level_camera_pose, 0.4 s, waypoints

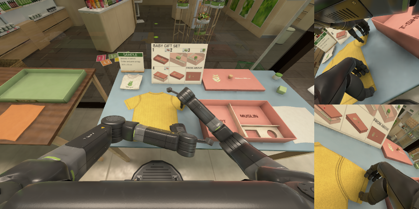R 186 592 448, 0 100 0, 54 0 84, 43, tips 15 17 125, 21 76 125, 4 76 125, -12 77 122, -28 79 109. L 124 595 220, 0 100 0, -1 0 -100, 44, tips 15 -18 124, 21 -76 125, 4 -77 125, -12 -77 122, -28 -79 109. Base. Head 0 52. Camera 615, 0 80 60, 100 0 0
R547648362500600500554500584043t500500500i500500500m500500500r500500500l500500500 L531649305500600500499500400044t500500500i500500500m500500500r500500500l500500500 B500500500 E500500

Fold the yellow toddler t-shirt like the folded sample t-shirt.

R547649362500600500554500584044 L531650305500600500499500400044t501501500
